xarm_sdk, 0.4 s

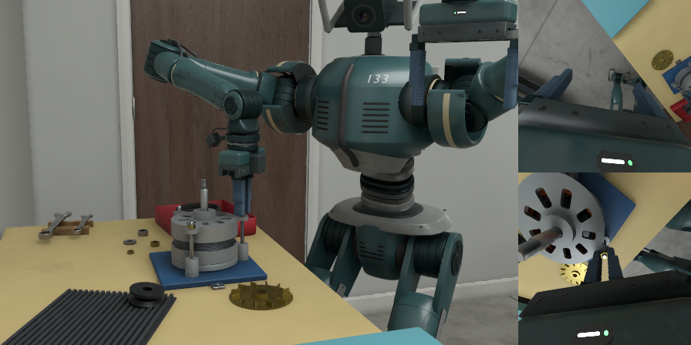R 355 -110 119, 1 0 -100, -98 -19 -1, 12. L 455 352 356, 0 0 -100, 0 -100 0, 110. Base. Camera 1206 612 381, -77 -61 -17, -62 78 1
right.set_servo_cartesian([354.9, -110.2, 119.1, -179.7, -0.3, -78.9])
right.set_gripper_position(93)
left.set_servo_cartesian([455.0, 352.2, 356.2, 180.0, 0.0, 0.1])
left.set_gripper_position(850)
base.move(0.0, 0.0, 0.0)

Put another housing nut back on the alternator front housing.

right.set_servo_cartesian([354.9, -110.3, 119.3, -179.7, -0.3, -78.9])
right.set_gripper_position(209)
base.move(-0.1, 0.1, 0.0)
